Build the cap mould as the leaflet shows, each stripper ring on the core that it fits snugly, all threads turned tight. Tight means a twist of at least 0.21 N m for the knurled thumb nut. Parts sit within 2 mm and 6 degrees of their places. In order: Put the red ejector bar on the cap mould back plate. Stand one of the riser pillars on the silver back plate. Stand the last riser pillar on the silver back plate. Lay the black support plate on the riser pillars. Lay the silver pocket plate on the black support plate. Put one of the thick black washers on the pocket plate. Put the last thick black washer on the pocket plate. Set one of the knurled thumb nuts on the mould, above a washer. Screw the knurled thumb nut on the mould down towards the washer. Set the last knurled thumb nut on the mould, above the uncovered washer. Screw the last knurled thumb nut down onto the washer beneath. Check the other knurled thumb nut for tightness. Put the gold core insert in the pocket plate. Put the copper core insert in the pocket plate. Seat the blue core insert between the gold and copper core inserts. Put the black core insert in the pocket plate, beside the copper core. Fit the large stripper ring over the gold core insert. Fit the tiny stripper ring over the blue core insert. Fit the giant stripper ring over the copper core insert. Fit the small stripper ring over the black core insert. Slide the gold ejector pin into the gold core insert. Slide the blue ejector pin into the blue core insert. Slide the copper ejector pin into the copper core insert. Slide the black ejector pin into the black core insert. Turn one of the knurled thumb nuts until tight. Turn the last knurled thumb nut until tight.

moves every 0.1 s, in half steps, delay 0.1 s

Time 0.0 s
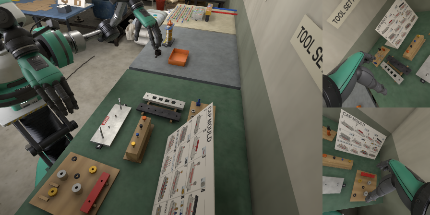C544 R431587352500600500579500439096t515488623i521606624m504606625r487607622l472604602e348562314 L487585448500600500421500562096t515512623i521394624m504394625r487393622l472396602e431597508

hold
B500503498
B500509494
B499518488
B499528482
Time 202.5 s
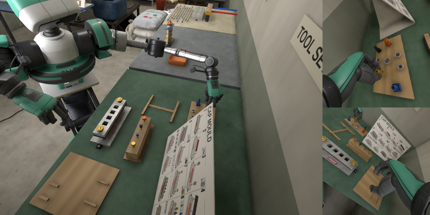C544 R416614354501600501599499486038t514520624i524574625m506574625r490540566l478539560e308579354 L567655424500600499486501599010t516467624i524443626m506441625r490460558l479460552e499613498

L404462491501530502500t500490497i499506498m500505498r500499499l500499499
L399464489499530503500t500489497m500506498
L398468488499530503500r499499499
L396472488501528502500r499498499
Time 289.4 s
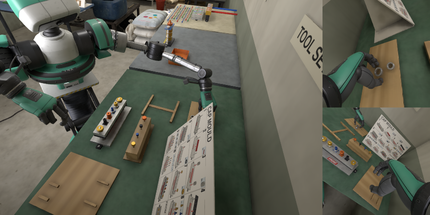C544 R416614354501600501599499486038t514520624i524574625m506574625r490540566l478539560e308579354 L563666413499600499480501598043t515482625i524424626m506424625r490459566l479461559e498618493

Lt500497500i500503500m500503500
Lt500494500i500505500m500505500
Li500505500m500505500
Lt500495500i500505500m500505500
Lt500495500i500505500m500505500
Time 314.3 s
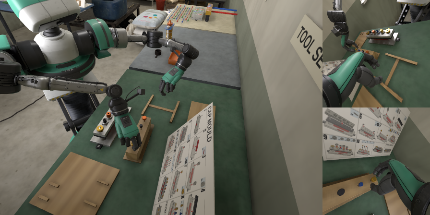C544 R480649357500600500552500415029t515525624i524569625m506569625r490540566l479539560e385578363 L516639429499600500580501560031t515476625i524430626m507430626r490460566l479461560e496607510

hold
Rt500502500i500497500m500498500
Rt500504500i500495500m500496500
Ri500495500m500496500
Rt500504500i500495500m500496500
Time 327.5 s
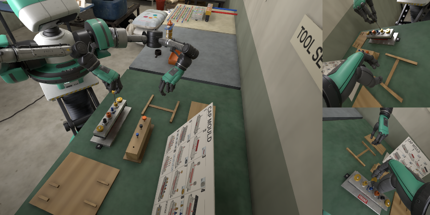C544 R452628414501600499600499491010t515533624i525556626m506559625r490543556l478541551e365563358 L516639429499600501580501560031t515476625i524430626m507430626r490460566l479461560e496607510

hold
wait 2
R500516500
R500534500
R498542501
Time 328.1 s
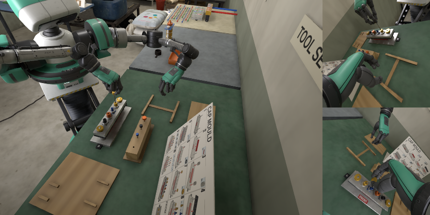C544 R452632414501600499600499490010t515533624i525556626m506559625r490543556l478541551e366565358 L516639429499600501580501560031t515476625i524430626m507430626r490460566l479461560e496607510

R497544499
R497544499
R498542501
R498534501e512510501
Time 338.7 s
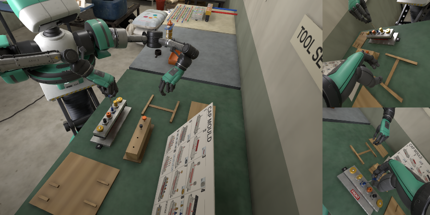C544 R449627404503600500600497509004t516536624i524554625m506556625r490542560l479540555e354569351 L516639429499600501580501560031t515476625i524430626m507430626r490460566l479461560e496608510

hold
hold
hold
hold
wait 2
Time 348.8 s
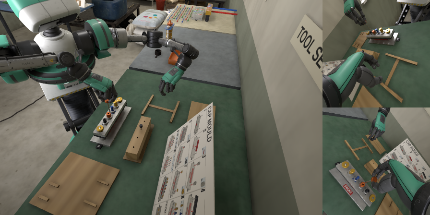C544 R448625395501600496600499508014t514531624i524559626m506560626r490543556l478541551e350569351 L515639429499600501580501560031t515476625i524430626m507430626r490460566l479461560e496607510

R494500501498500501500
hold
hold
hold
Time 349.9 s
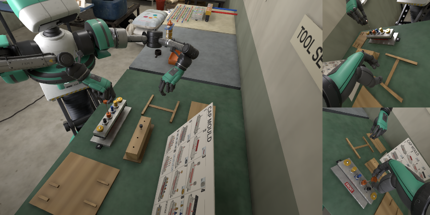C544 R446628395501600494600500508014t514531624i524559626m506560626r490543556l478541551e350570351 L516639429499600501580501560031t515476625i524430626m507430626r490460566l479461560e496607510

hold
hold
hold
hold
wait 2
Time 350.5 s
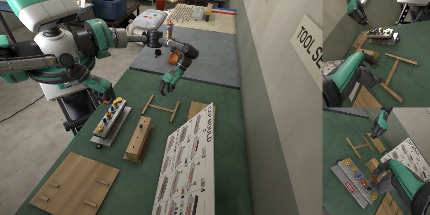C544 R446628395501600494600500508014t514531624i524559626m506560626r490543556l478541551e350570351 L516639429499600501580501560031t515476625i524430626m507430626r490460566l479461560e496607510

hold
hold
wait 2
R500516500t502508498e503498501
R498534501
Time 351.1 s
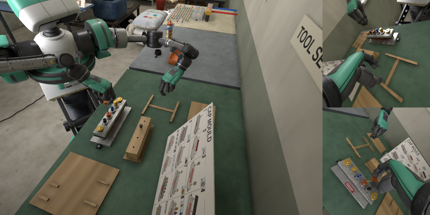C544 R447628395501600494600500508014t514531624i524559626m506560626r490543556l478541551e350570351 L516639429499600501580501560031t515476625i524430626m507430626r490460566l479461560e496607510

R497542499
R497544499
R498546501
R498544501
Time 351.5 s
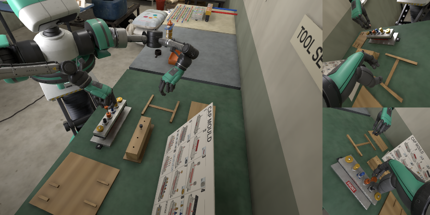C544 R446638395501600494600500508014t515531624i524559626m506560626r490543556l478541551e352573349 L516639429499600501580501560031t515476625i524430626m507430626r490460566l479461560e496607510

R500534500
R500524500
hold
R498502501
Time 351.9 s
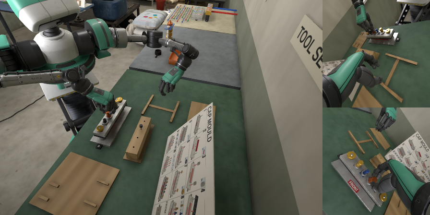C544 R446644395501600494600500508013t515531624i524559626m506560625r490543556l478541551e353576349 L516639429499600501580501560031t515476625i524430626m507430626r490460566l479461560e496607510

Rt500509497i499495498m500495498
hold
Rt500507499i499496499m500496499
Rt500502500i500499500m500499500
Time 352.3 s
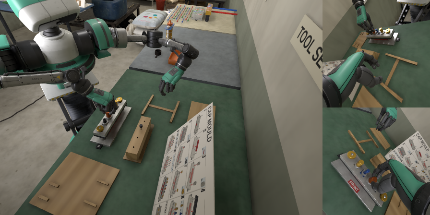C544 R446644395501600494600500508013t515531624i524559625m506560625r490543556l478541551e353576349 L516639429499600501580501560031t515476625i524430626m507430626r490460566l479461560e496607510

Rt501499500i500501500m500501500
Rt501499500i500501500m500501500
Rt500498500i500502500m500502500
Rt500497500i500503500m500503500
Rt500495500i500507500m500507500r500499501l500499501
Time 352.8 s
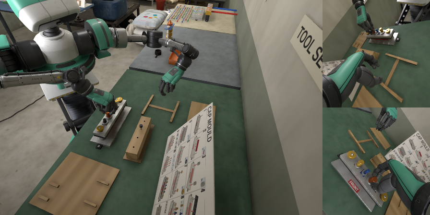C544 R446645395501600494600500508019t515529624i524562626m506563626r490543556l478541551e353576349 L516639429499600501580501560031t515476625i524430626m507430626r490460566l479461560e496607510

R500500500t500497500r500498504l501498503
Rm500503500l501498505
Rr500499507
R500496500
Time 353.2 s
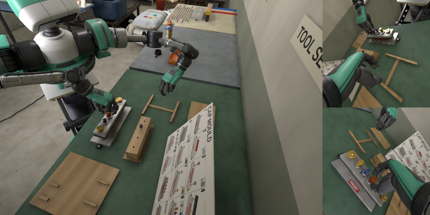C544 R446645395501600494600500508027t515525624i524568626m506568626r490541561l479539555e353576349 L516639429499600501580501560031t515476625i524430626m507430626r490460566l479461560e496607510

R502478499i499500500r500500504l500500502e495484504
R511462495500496500500e495482504
R536464482503486501500r500500502l500500502e508494503
R564474471503480501500e530508503
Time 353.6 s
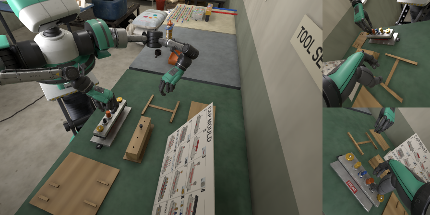C544 R450638393501600495599500513027t515525624i523568626m506568626r490541565l478539557e353574349 L515639429499600500580501560031t515476625i524430626m507430626r490460566l479461560e496607510

R583488466504488500500l501500502e550514507
R593494463504500498500
R599500465504508498500
R594506469504510498500
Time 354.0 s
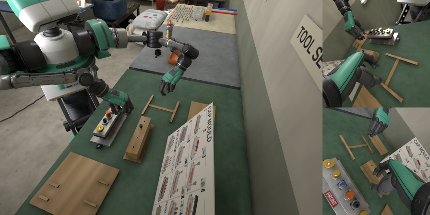C544 R469637386500600498599500516027t515525624i523568626m506568626r490541566l479539559e367578352 L516639429499600501580500560031t515476625i524430626m507430626r490460566l479461560e496607510

R582516471504500498500
R566522475502492499500
R541522484501492497500
R521516492501494497500
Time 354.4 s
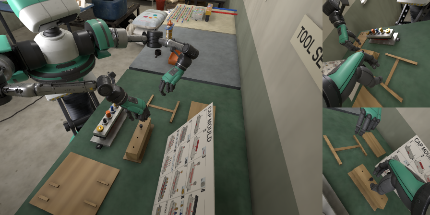C544 R484641381500600501598500519027t515525624i523568626m506568626r490541566l479539559e378586356 L516639429499600501580501560031t515476625i524430626m507430626r490460566l479461560e496608510

R507510496
R502506499
hold
hold
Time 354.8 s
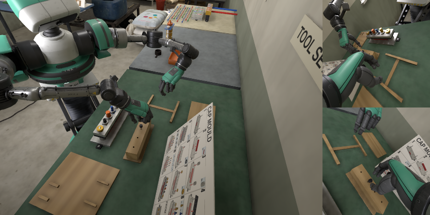C544 R485643381501600501598499520027t515525624i523568626m506568626r490541566l479539559e379587356 L516639429499600501580501560031t515476625i524430626m507430626r490460566l479461560e496607510

R500500500
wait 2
R498514501498500501500e501498502
R499530498e503506501
R500532500e500508500
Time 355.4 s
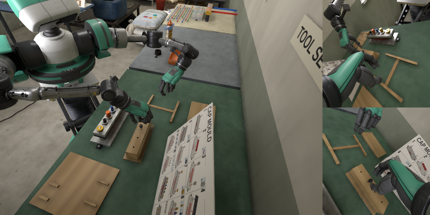C544 R485645381501600500598499520027t515525624i523568626m506568626r490541566l479539559e379588356 L516639429499600500580501560031t515476625i524430626m507430626r490460566l479461560e496607510

R500528500
R500514500
R498506501
hold
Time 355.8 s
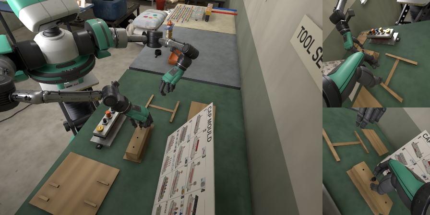C544 R485650381501600500598499520027t515525624i523568626m506568626r490541566l479539559e380589356 L516639429499600501580501560031t515476625i524430626m507430626r490460566l479461560e496607510

Rt500503500i500496500m501496500
Rt500505500i500494500m501494500
Rt500505500i500494500m500494500
Rt500505500i500494500m500494500
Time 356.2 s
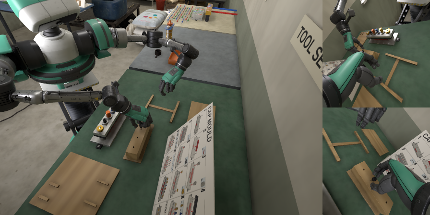C544 R485650381501600500598499520020t515529625i523564626m507564626r490541566l479539559e380589356 L516639429499600501580501560031t515476625i524430626m507430626r490460566l479461560e496607510

Rt500504500i500494500m500494500
Rt500505500i500494500m500494500
Rt500505500i500494500m500493499
Rt500501499i500498499m500498499
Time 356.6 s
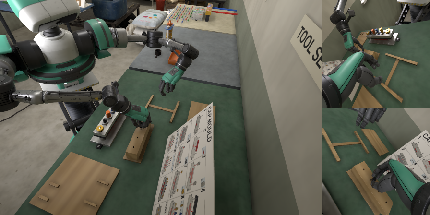C544 R485650381501600500598499520009t515533625i524558626m506557626r490541566l479539559e380589356 L516639429499600501580501560031t515476625i524430626m507430626r490460566l479461560e496607510

Rt500506498i499497498m500497498r500500499
Rt501510497i499496498m499496497r500500497l500500497
hold
Rr500500497
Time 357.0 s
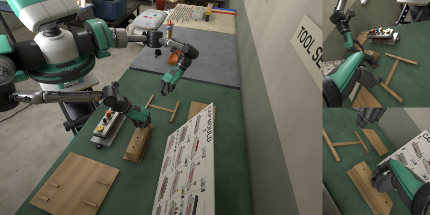C544 R485650381501600500598499520007t515534624i524557625m506556625r490541564l479539558e380589356 L516639429499600501580501560031t515476625i524430626m507430626r490460566l479461560e496607510

Ri499495498m500495498r500500497l501501498
Rl501501498
Rr500500497l501501498
R500496500t500508497r500500497l500500498
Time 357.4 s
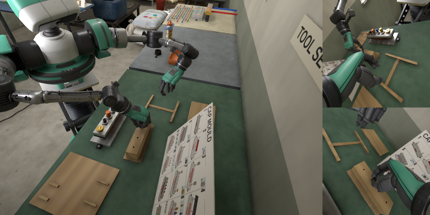C544 R485650381501600500598499520007t516534624i524556625m506556625r491541561l479540555e380589356 L516639429499600501580501560031t515476625i524430626m507430626r490460566l479461560e496607510

R500480500
R500462500m500496498r499501497l500500498
R500450500
R498446501
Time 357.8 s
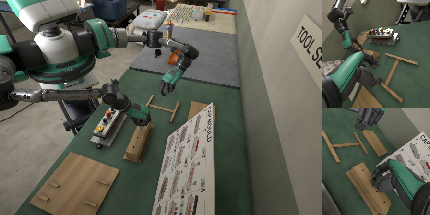C544 R485644381501600500598499520007t516534624i524556625m506556625r490541558l479540553e379587356 L516639429499600501580501560031t515476625i524430626m507430626r490460566l479461560e496607510

R498452501r500501499l500501499
R492460502
R474466506500502500500e477470494
R452468512500506500500r500501499l500501499
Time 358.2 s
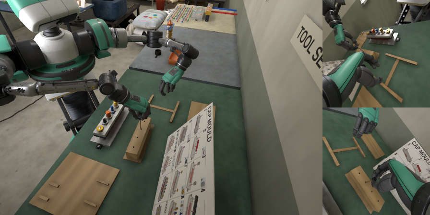C544 R484635381501600500598499520007t516534624i524556625m506556625r490542557l478541551e376582356 L516639429499600501580501560031t515476625i524430626m507430626r490460566l479461560e496607510

R430466516500508500500
R412466516500510500500
R404466514500510500500
R405470511503510501500
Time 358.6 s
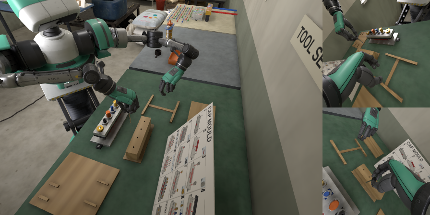C544 R468628384502600499599498513007t516534624i524556625m506556625r490543556l478542551e361574351 L516639429499600500580501560031t515476625i524430626m507430626r490460566l479461560e496607510

R418476505e424480490
R434482501501504502500
R458494501
R479504502
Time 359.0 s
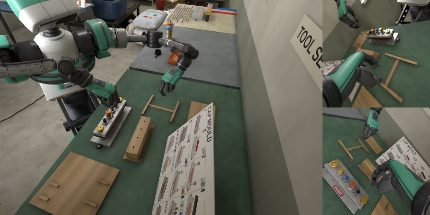C544 R451623385502600500600498508007t516534624i524556625m506556625r490543556l478542551e347572349 L515639429499600501580501560031t515476625i524430626m507430626r490460566l479461560e496608510

R491508500
R499506498
hold
hold
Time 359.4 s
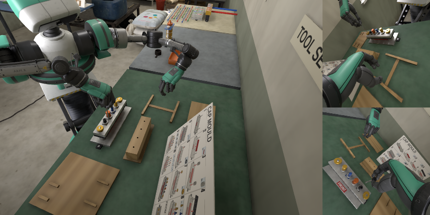C544 R450625385501600500600499509007t516534624i524556625m506556625r490543556l478542551e346572349 L516639429499600501580501560031t515476625i524430626m507430626r490460566l479461560e496608510

hold
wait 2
R486502503
R473504504
R473504504
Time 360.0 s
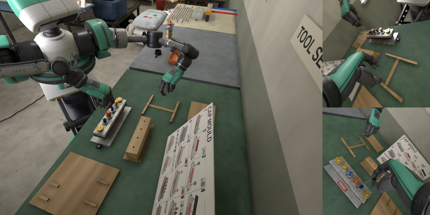C544 R447625385501600500600499509007t516534624i524556625m506556625r490543556l478542551e344573349 L516639429499600501580501560031t515476625i524430626m507430626r490460566l479461560e496608510

R479502503
R488502503
R495502503
hold
